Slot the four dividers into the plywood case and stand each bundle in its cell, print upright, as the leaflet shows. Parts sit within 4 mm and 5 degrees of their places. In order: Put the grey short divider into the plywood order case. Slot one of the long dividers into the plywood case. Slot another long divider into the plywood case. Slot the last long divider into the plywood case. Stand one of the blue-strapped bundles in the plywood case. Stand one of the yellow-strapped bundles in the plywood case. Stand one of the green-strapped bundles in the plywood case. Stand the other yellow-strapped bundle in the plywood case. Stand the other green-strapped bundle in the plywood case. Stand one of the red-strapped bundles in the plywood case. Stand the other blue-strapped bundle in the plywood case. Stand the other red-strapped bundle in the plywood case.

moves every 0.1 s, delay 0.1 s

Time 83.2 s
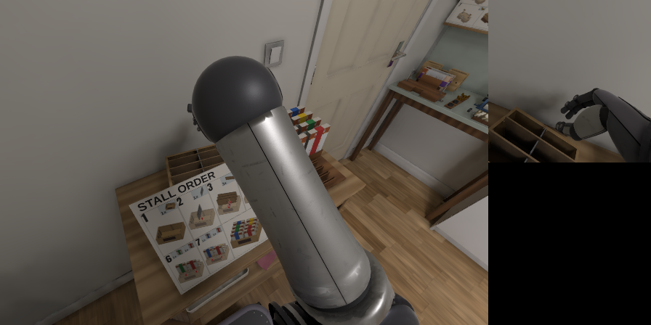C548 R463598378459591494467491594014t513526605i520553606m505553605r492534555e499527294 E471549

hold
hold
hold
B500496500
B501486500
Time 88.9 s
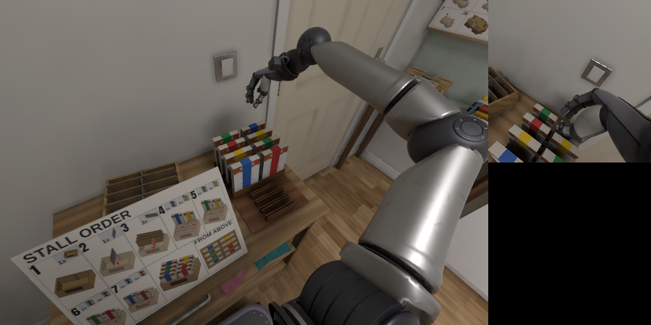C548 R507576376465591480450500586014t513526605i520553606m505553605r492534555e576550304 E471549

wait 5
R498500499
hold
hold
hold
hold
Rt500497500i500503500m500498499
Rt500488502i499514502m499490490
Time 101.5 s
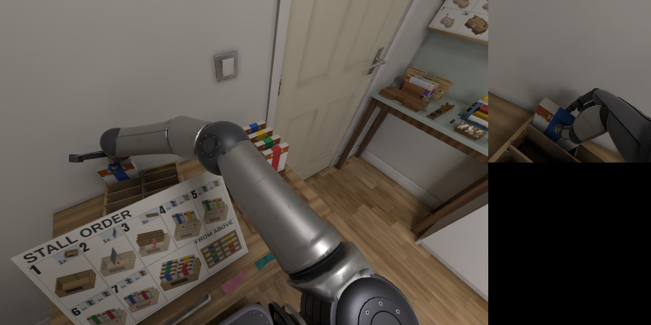C548 R399616350464592487463498593014t513521605i513558605m505537553r491535548e492556308 E471549

R517454501500498500500m500499506
R532451504499496500500m500500505r500499505e539470512
R546456506499495500500m500500504e552470515
R559467508499495500500m500500502r500500503e562474516
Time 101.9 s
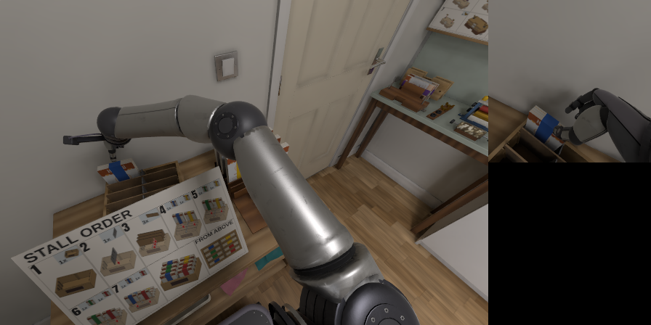C548 R406602351464592486460498592017t513519604i513560605m505536560r492534553e499548310 E471549

R565476509499495500500m500500502e567478513
R569486509499496500500e568486511
R570492510499496500500
R570499510499497500500
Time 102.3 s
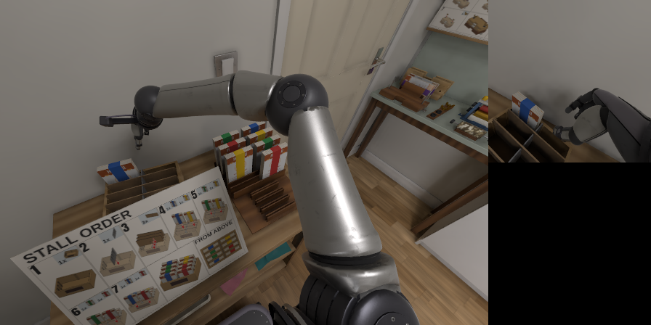C548 R427594355464592483456499590017t513518604i513560605m506536562r492534555e520540314 E471549

R570503510499497500500
R569508510499497500500e564512499
R568511509500497499500e563518497
R568514509500498499500
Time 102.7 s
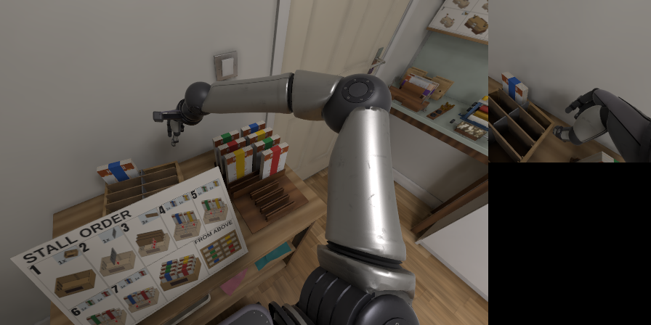C548 R451596359464592481452499588017t513518604i513560605m506536562r492534556e542541315 E471549

R568516509500498499500
R567518509
R566519509
R563520509
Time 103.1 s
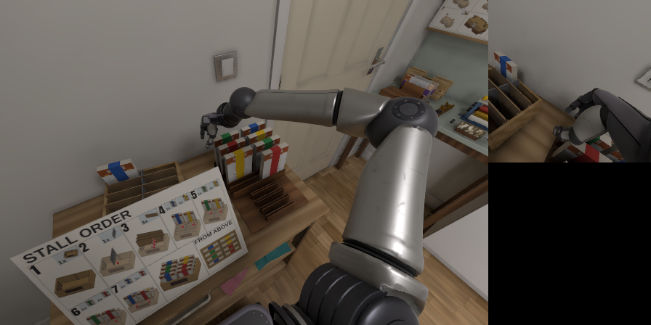C548 R473601362465592481451499587017t513518604i513560605m506536562r492534556e562548313 E471549

R559520508
R547517507500499500500
R534512505
R519507502
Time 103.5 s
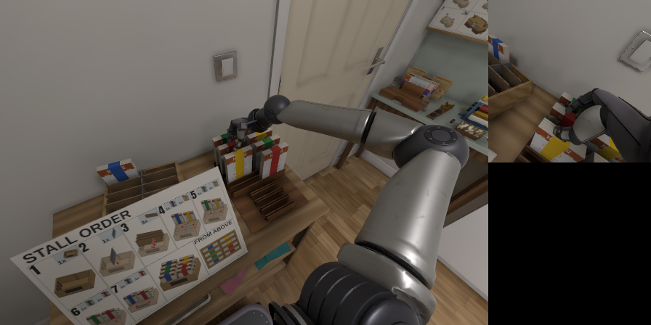C548 R492608365465592481450499587017t513518604i513560605m506536562r492534556e576557307 E471549

hold
hold
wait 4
R498500500
hold
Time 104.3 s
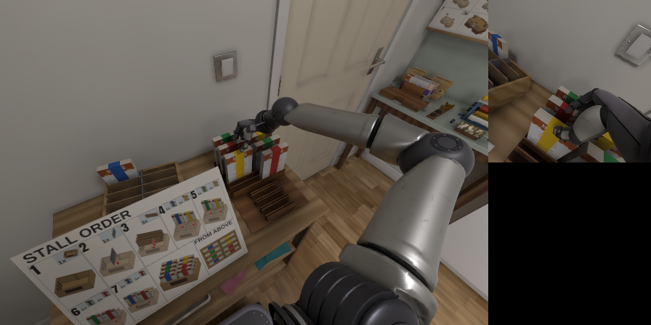C548 R496609366465592480450500587017t513518604i513560605m506536562r492534556e579560305 E471549

hold
R499499499
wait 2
R500504498
R500509497
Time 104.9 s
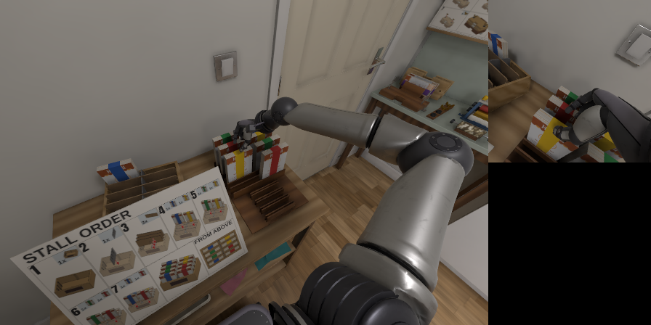C548 R496609366466592480450500587017t513518604i513560605m506536562r492534556e578560306 E471549

R501514496499500500500e502507500
R500516497t500504500i500496500e501508501
R500516498t500505500i500495500
R499514499t500505500i500495500
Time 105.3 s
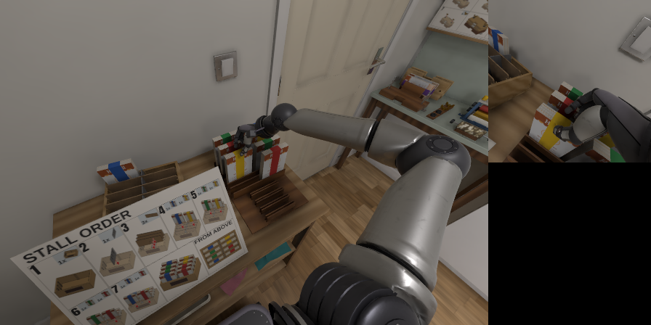C548 R496614365466592480450500586015t513520605i513559605m506536562r492534556e579561306 E471549

Rt500504500i500495500
Rt500504500i500495500
Rt500504500i500497500
Rt500504499i501495499
Rt501510497i502489497m500500498r500500498
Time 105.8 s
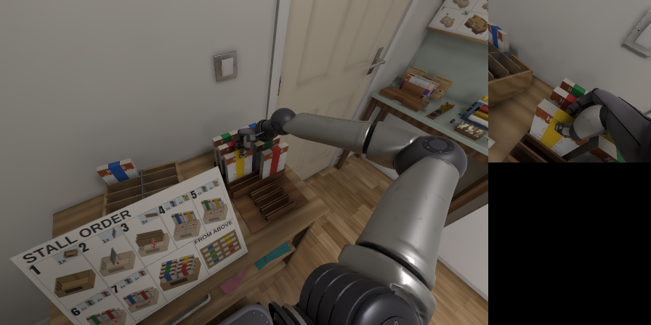C548 R496617365465592480450500587008t513525605i513554606m506536562r492534556e578562306 E471549

Rt501515495i503484494m500500497
R499495499r500500497
R499487499t501516495i502484494m500500497
R499473499r500500498
R500460499m500500497r500500498
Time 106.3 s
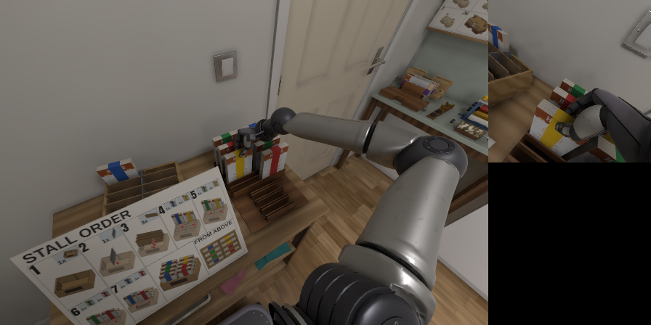C548 R496616365465592480450500587007t513525604i514552605m506537559r492534553e578562306 E471549

R497451497
R493448493500501500500m500500497r500500498
R482449487500503499500
R469452480500505499500m500500498r500500498
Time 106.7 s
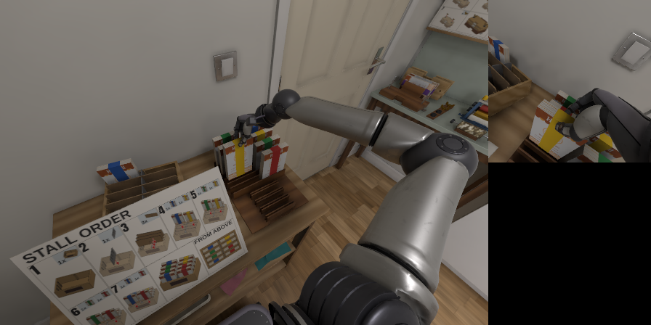C548 R495602365465592480450500587007t513525605i513552605m506537556r492534550e579559305 E471549

R455457477500506499500
R444464476500506500500e470467510
R437472480501505500500m500501499r500501499
R432480484500505501500
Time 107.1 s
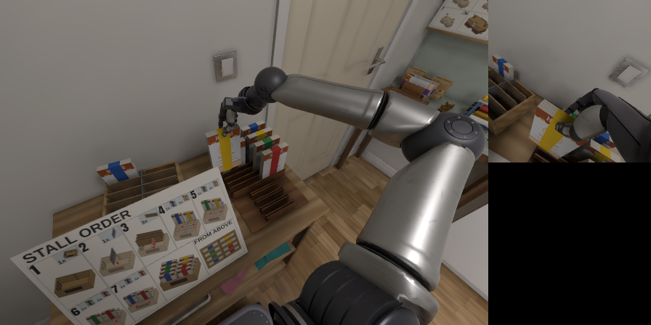C548 R483587358465592482456501590007t513525605i513552605m506537554r492534549e573549306 E471549

R429486490500504500500
R428492495500504500500
R427497501501504500500r500501499e432483512
R427501506501503501500
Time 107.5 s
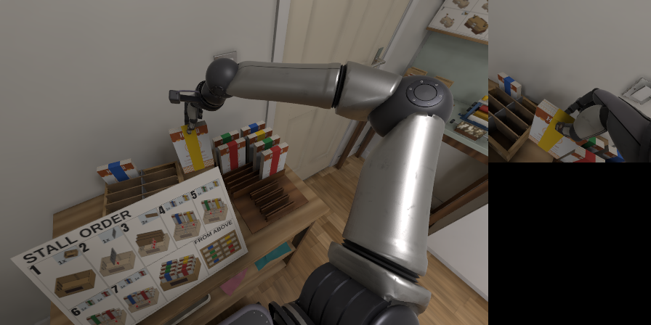C548 R460582354464592484460501592007t513525605i513552605m506538553r492535548e555538310 E471549

R431505510
R436507513500501501500
R447507513
R460506510
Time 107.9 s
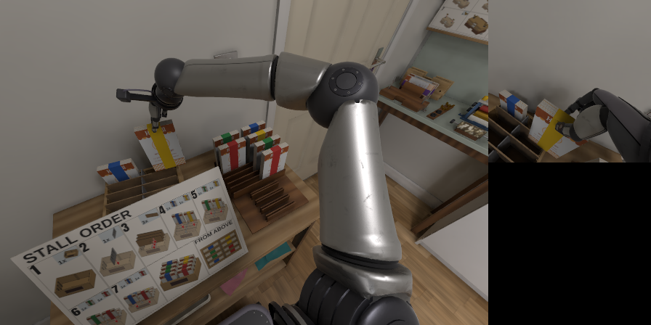C548 R437583357464592485463501593007t513525605i513552605m506538553r492536547e532536313 E471549

R475504507
R488501503
hold
hold
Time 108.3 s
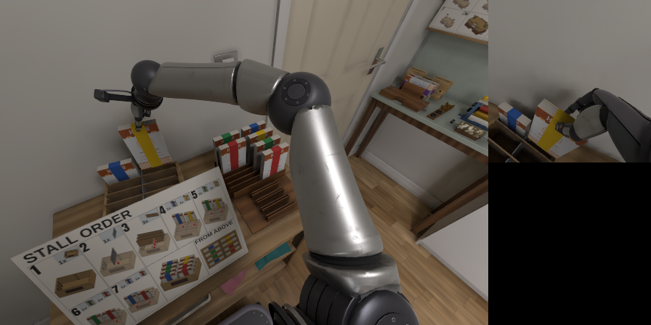C548 R426585360463592485463501593007t513525605i513552605m506538553r492536547e520540314 E471549

hold
hold
hold
hold
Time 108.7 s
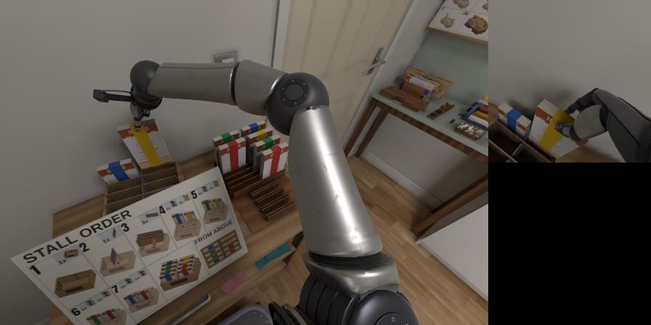C548 R426585360463592485463500593007t513525605i513552605m506538553r492536547e520540314 E471549

hold
hold
R500504499499501500500
R500510500498500500500
R499516499
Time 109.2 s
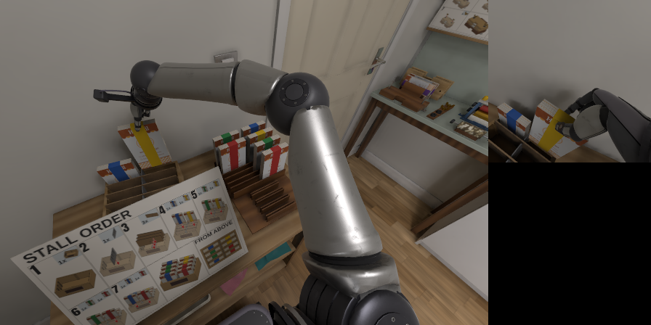C548 R426585361463592485463500593007t513525605i513552605m506538553r492536547e520540314 E471549

R498519498e499509504
R498521496e499508504
R498522496
R499520497
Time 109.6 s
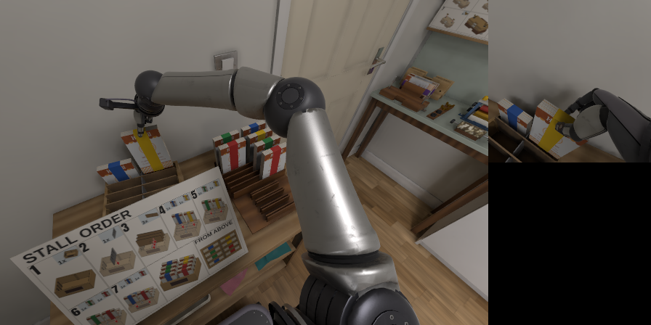C548 R425591360463591483463502593007t513525605i513552605m506538553r492536547e519542315 E471549

R499517498
R500511498
hold
hold
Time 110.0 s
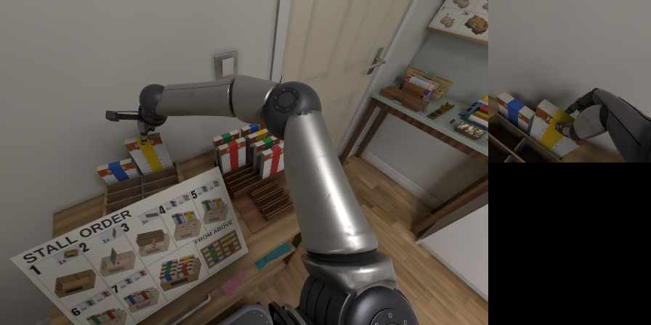C548 R425598360463591483463502593007t513525605i513552605m506538553r492536547e519544316 E471549

hold
Rt502517494i502485495
hold
R500503499
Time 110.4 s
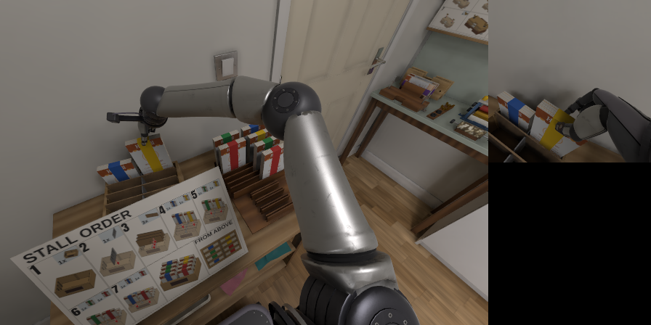C548 R425598360463591483463502593007t513525604i513552605m506538553r492536547e519544316 E471549

R501511500
R501522501
R501532502
R501536501501501500500e495514505
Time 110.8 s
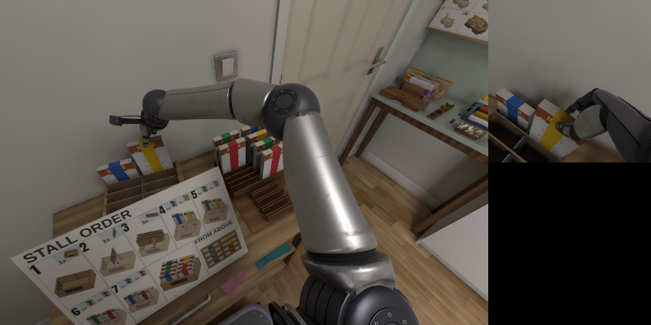C548 R426601360463592483463502593007t513526604i513553605m506538553r492536547e518545316 E471549

R501535500e495513504
R500528499
R500522499500500500500
R499514499
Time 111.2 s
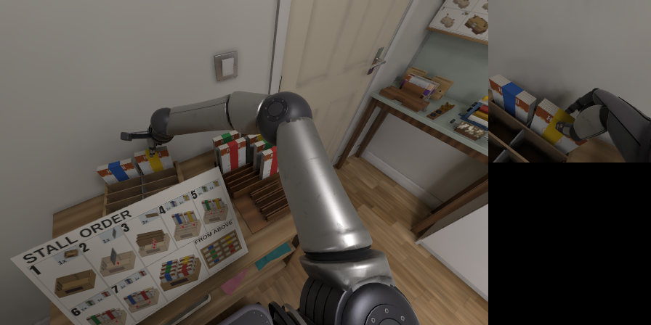C548 R426613361463592484464501593007t513526604i513553605m506538553r492536547e517549318 E471549

hold
R500502499
hold
hold
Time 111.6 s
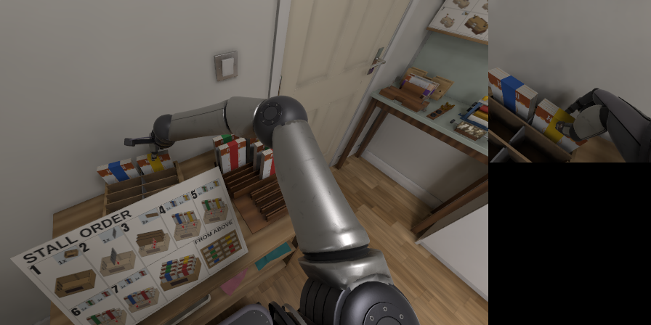C548 R426617361463592484464502593007t513526604i513553605m506538553r492536547e516551318 E471549

R500494499
R500489499
hold
R500492498
hold
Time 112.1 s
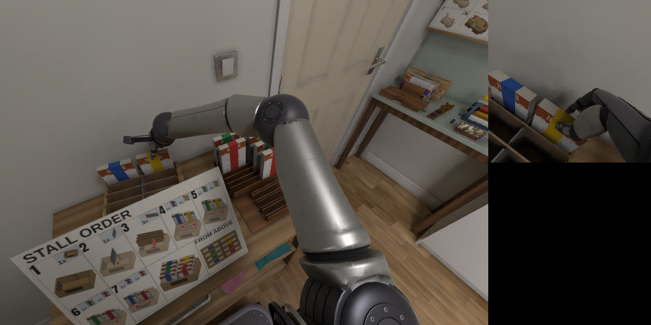C548 R426615361463592484464502593007t513526604i513553605m506538553r492536547e516550318 E471549

hold
hold
R500499499501499500500t501515495i503483494
R500500498502499500500
R500500498503499501500
